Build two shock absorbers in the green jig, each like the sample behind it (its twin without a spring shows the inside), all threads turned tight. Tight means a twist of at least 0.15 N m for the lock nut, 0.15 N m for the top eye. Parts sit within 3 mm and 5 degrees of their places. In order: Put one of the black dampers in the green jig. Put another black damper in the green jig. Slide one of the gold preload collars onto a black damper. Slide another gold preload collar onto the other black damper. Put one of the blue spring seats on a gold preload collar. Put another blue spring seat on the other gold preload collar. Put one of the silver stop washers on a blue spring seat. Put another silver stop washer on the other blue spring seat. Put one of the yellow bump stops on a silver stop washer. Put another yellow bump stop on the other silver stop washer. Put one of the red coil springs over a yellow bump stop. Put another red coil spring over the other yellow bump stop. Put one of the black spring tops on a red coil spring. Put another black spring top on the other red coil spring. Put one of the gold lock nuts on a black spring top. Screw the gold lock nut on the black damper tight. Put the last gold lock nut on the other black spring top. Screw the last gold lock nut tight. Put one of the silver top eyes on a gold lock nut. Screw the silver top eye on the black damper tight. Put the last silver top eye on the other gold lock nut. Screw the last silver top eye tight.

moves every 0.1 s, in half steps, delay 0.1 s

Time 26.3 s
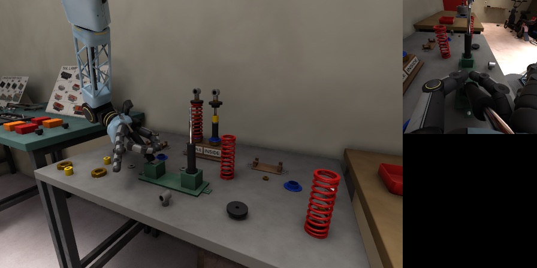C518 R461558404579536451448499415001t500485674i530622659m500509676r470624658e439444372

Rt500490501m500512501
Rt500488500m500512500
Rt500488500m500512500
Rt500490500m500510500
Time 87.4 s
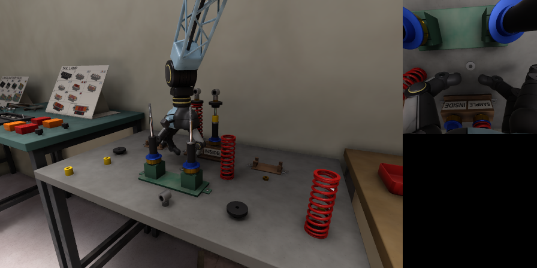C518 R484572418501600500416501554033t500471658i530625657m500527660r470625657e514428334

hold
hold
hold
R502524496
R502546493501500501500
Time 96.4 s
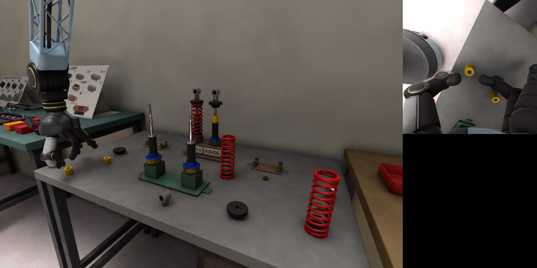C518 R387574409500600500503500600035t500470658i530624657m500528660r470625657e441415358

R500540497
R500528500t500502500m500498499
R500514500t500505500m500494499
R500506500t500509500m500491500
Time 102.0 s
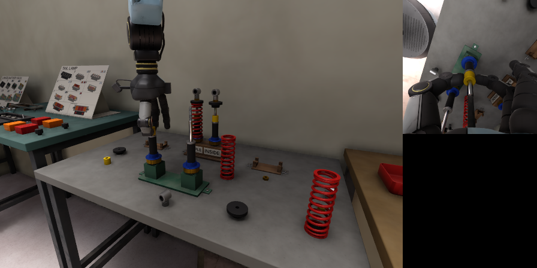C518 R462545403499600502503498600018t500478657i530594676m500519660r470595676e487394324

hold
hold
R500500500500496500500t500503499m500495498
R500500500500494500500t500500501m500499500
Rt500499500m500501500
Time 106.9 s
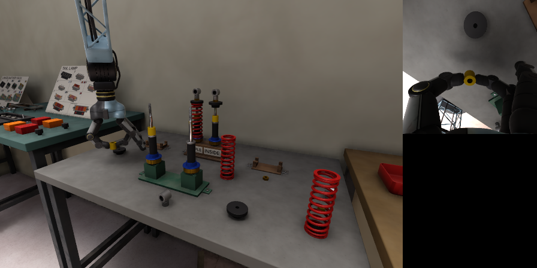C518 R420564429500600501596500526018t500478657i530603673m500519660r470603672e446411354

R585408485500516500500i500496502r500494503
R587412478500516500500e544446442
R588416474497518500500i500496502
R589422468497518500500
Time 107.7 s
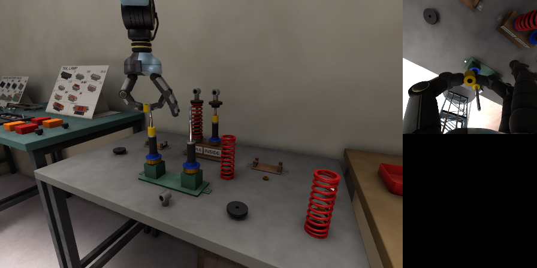C518 R458528418499600501600501501018t500478657i530595677m500519660r470595676e461386327

R591446436499516499500e523462431
R590456426499516499500
R584466420497514500500
R576482414499512501500
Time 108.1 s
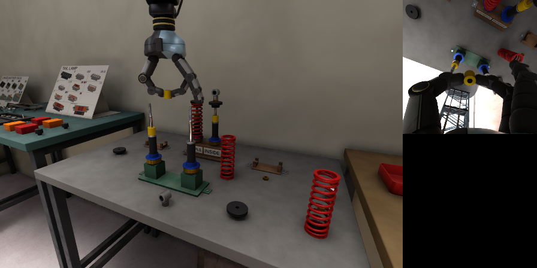C518 R478516404500600501599500488018t500478657i530595677m500519660r470595676e466378312

R567494414500510500500
R547508433499508499500
R525518460
R509516483497502500500
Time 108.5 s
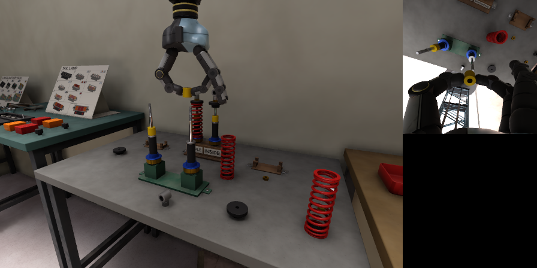C518 R492514387499600501598501480018t500478657i530595677m500519660r470595676e467373300

hold
R500498500
hold
hold
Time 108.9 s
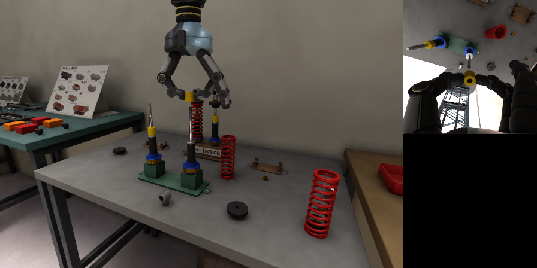C518 R493516385499600500598501480018t500478657i530595677m500519660r470595676e467373300

hold
R501508510499500496500
R501516518499500493500
R498520516
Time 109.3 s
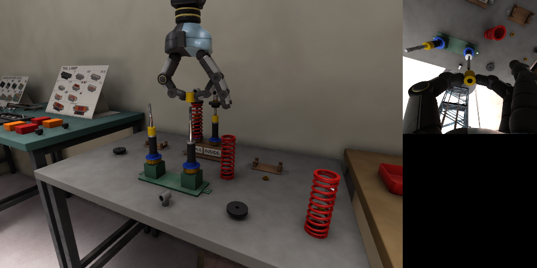C518 R493517386501600499598499480018t500478657i530595677m500519660r470595676e467373301

R498518504
R500518500
R500524500
R500538500
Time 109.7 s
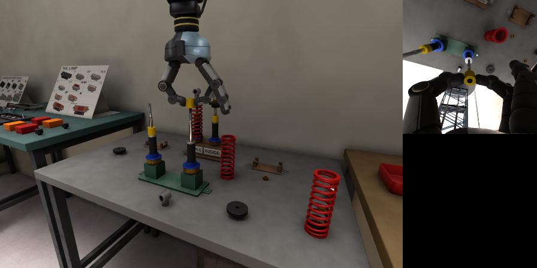C518 R493522387503600499598497480018t500478657i530595677m500519660r470595676e468375305

R500550500
R500554500e519522529
R500554500e521522527
R499558499
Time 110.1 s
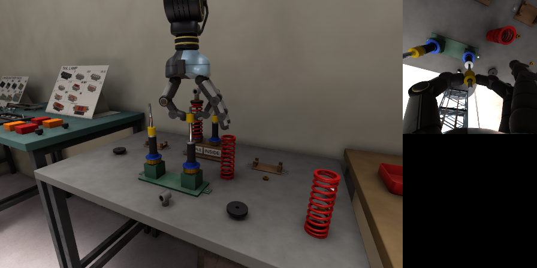C518 R493532387503600499598497480018t500478657i530595677m500519660r470595676e471379311

R499562499
R500548500
R500528500
hold
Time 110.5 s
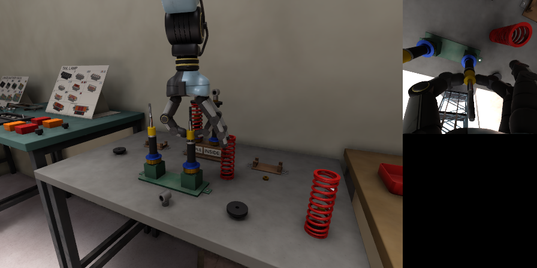C518 R493543387503600499598497479018t500478657i530595677m500519660r470595676e474384318

R500502500
hold
R500500500
Rm500493497
Rt500500504i500499500m500497502r500499500
Rt500477519i500498501m500524519r500498501
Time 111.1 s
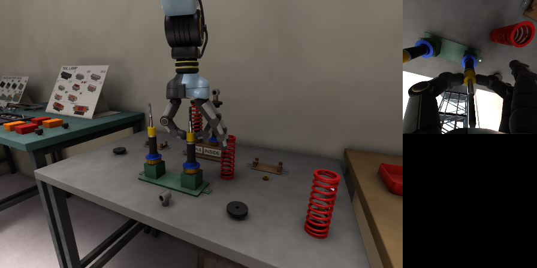C518 R493544387503600499598497479018t500478657i530595677m500519660r470595676e474385319

Rt500449522i500497501m500552521r500497501
Rt500439514i500497501m500566512r500497501
Rt500450502
Rt500472496
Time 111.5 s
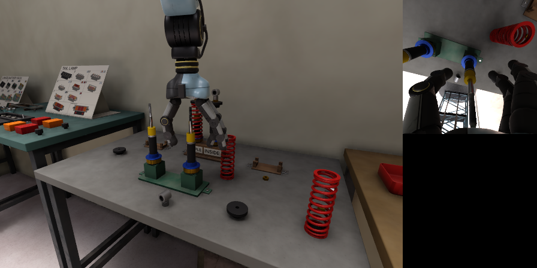C518 R493544387503600499598497479105t500437680i530592678m500566682r470592677e474385319

Rt500487496m500508497
Rt500494498m500503499
Rt500499499i500498500m500499500r500498500
R500494500t500504499i500494500m500495500r500494500
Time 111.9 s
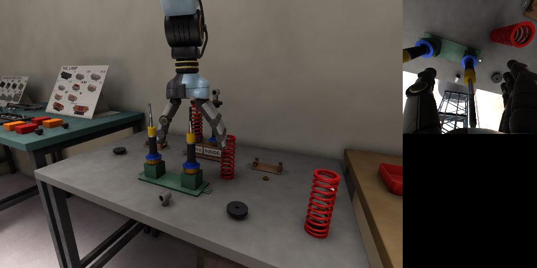C518 R493544387503600499598497479152t500409676i530591678m500590678r470591678e474385319

R500488500t500508500i500491500m500491500r500491500
R500482500t500510500i500490500m500490500r500490500
R500482500t500510500i500490500m500490500r500490500
R503486503t500509500i500490500m500490500r500490500
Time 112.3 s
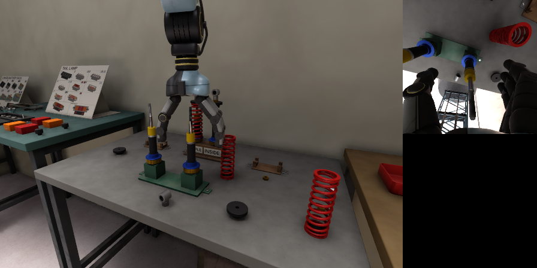C518 R493542387503600499598497479141t500416676i530581678m500581678r470581678e473383317

R504490507t500507500i500490500m500489500r500489500
R507490516t500506500i500489500m500489500r500489500
R511488520t500506499i500489500m500489500r500489500
R521488525t500507499i500489500m500489500r500489500
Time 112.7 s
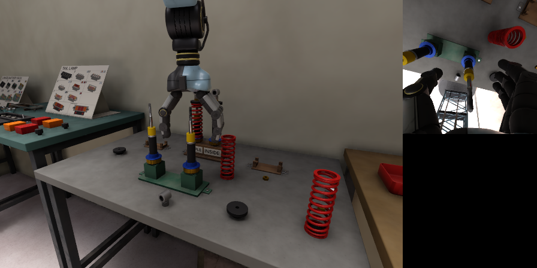C518 R494539389503600499598497479118t500426677i530568678m500568678r470568678e473383317

R530490526t500508499i500489500m500489500r500489500
R540492528501500501500t500509500i500489500m500489500r500488500
R549494525t500509500i500488500m500488500r500488500
R556494524501500501500t500510500i500488500m500488500r500488500e537518504
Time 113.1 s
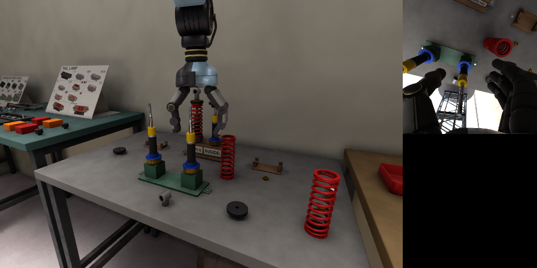C518 R500537395502600499598498480097t500434676i530555678m500554678r470555678e476385318

R557496523t500510500i500489500m500490500r500490500
R556498521501500501500t500510500i500495500m500495500r500495500
R552498520t500510500i500496500m500496500r500496500
R548500518t500510500m500498500r500498500
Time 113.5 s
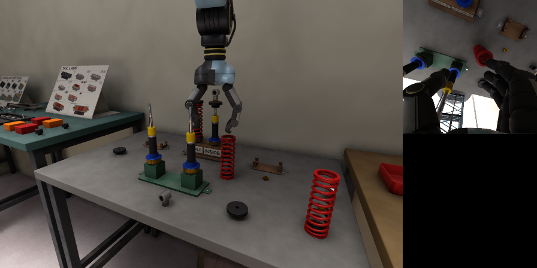C518 R512536400501600500598499480074t500444676i530543678m500542678r470543678e483389319

R541502517501500501500t500501500i500499500m500499500r500499500
R529506513t500506499i500495499m500496499r500495499
R521510510t500501500i500499500m500499500r500499500
R511512506t500505500
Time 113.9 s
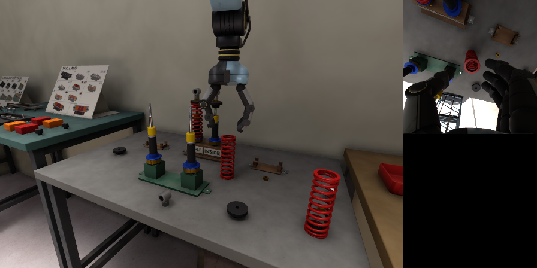C518 R520537404500600500598500480066t500451676i530541678m500540678r470540678e488393321

R504512502i500499500m500499500r500500501
R500506500t500512498i500495499m500495499r500495499
Rt500502500i500501500m500501500r500501500
hold
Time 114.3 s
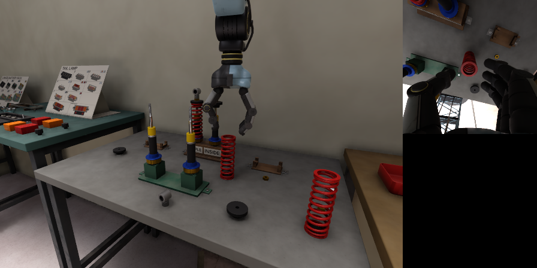C518 R522539404500600500598500480058t500457676i530538678m500538678r470539678e490395322

Rt500497501
R500502500
R501514499
R500526497
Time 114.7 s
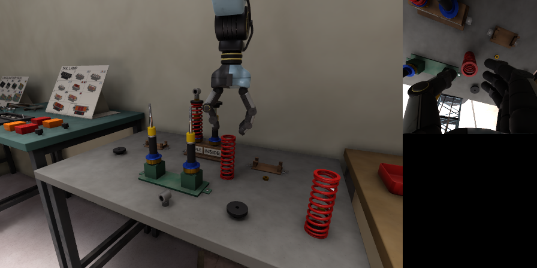C518 R522539404500600501598500480059t500457676i530540678m500540678r470540678e490395323

R500538497
R499544499
R499538499
R499524499t500502500i500498500m500498500r500498500
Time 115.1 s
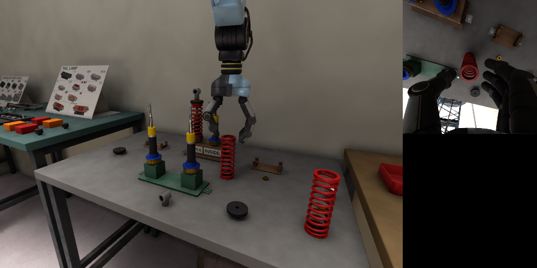C518 R522547404500600500598500480060t500457676i530540678m500540678r470540678e491398326

R500512497500500500500t500506500i500495500m500495500r500495500e510508502
R501506499t500509500i500491500m500491500r500491500
Rt500511500i500489500m500489500r500489500
R499500501t500502500i500499500m500499500r500499500
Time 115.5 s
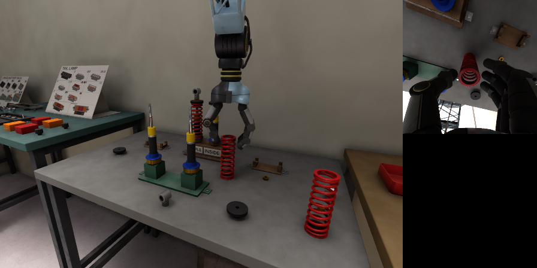C518 R522550404500600500598500480051t500461676i530536678m500536678r470536678e493400327

Rt500504498i500499499m500499499r500499499
Rt500508498i500499499m500497499r500499499
Rt500511497i500496499m500495499r500496499
Rt500509498m500495499
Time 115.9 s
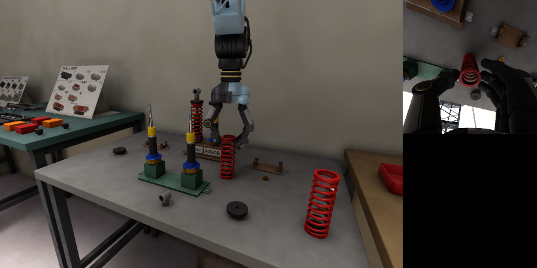C518 R522550404500600500598500480043t500466675i530532677m500533678r470532677e493400327

R500496500t500509497i500495499m500491498r500495499
R500480500t500508498m500489498
R499456499t500508498i500496500r500496500
R497422497
